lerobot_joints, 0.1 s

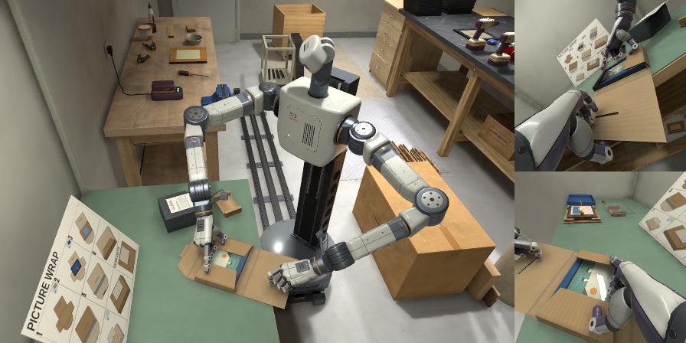R joints 87 19 -104 73 98 -31 40, 642 61 900, -23 47 -85, 93 37 -5, 61, tips 15 17 107, 22 143 98, 6 44 75, -10 40 66, -21 39 60. L joints 73 70 -94 99 114 -13 -37, 591 282 877, 30 -24 -92, -72 58 -39, 31, tips 16 -15 107, 16 -79 108, 6 -43 74, -10 -40 66, -21 -39 60. Torso joints 665. Camera 1154 628 1900, -59 -49 -64, -66 75 4
{"right_j1.pos": 86.9, "right_j2.pos": 19.3, "right_j3.pos": -103.6, "right_j4.pos": 72.9, "right_j5.pos": 97.8, "right_j6.pos": -30.6, "right_j7.pos": 39.7, "right_grip.pos": 64, "right_thumb_x.pos": 14.7, "right_thumb_y.pos": 17.4, "right_thumb_z.pos": 106.8, "right_index_x.pos": 22.4, "right_index_y.pos": 143.1, "right_index_z.pos": 97.7, "right_middle_x.pos": 5.9, "right_middle_y.pos": 43.9, "right_middle_z.pos": 74.6, "right_ring_x.pos": -10.0, "right_ring_y.pos": 40.1, "right_ring_z.pos": 66.0, "right_little_x.pos": -21.5, "right_little_y.pos": 39.3, "right_little_z.pos": 59.8, "left_j1.pos": 72.7, "left_j2.pos": 70.0, "left_j3.pos": -94.2, "left_j4.pos": 98.7, "left_j5.pos": 114.3, "left_j6.pos": -13.5, "left_j7.pos": -37.2, "left_grip.pos": 32, "left_thumb_x.pos": 16.1, "left_thumb_y.pos": -15.5, "left_thumb_z.pos": 107.0, "left_index_x.pos": 15.9, "left_index_y.pos": -78.8, "left_index_z.pos": 108.0, "left_middle_x.pos": 6.1, "left_middle_y.pos": -43.2, "left_middle_z.pos": 74.2, "left_ring_x.pos": -10.0, "left_ring_y.pos": -40.2, "left_ring_z.pos": 66.3, "left_little_x.pos": -21.3, "left_little_y.pos": -39.2, "left_little_z.pos": 59.9, "t1.pos": 665.5}

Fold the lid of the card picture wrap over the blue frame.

{"right_j1.pos": 86.7, "right_j2.pos": 19.2, "right_j3.pos": -103.8, "right_j4.pos": 72.6, "right_j5.pos": 98.0, "right_j6.pos": -30.8, "right_j7.pos": 39.7, "right_grip.pos": 63, "right_thumb_x.pos": 13.0, "right_thumb_y.pos": 16.9, "right_thumb_z.pos": 106.9, "right_index_x.pos": 18.4, "right_index_y.pos": 142.9, "right_index_z.pos": 97.5, "right_middle_x.pos": 6.0, "right_middle_y.pos": 43.9, "right_middle_z.pos": 74.7, "right_ring_x.pos": -9.8, "right_ring_y.pos": 40.1, "right_ring_z.pos": 66.5, "right_little_x.pos": -21.5, "right_little_y.pos": 39.5, "right_little_z.pos": 59.9, "left_j1.pos": 79.0, "left_j2.pos": 70.0, "left_j3.pos": -98.6, "left_j4.pos": 100.0, "left_j5.pos": 109.9, "left_j6.pos": -14.6, "left_j7.pos": -30.4, "left_grip.pos": 31, "left_thumb_x.pos": 15.7, "left_thumb_y.pos": -15.0, "left_thumb_z.pos": 106.5, "left_index_x.pos": 15.4, "left_index_y.pos": -78.1, "left_index_z.pos": 108.7, "left_middle_x.pos": 6.8, "left_middle_y.pos": -43.2, "left_middle_z.pos": 74.3, "left_ring_x.pos": -10.0, "left_ring_y.pos": -40.1, "left_ring_z.pos": 65.5, "left_little_x.pos": -20.6, "left_little_y.pos": -38.7, "left_little_z.pos": 60.1, "t1.pos": 665.4}
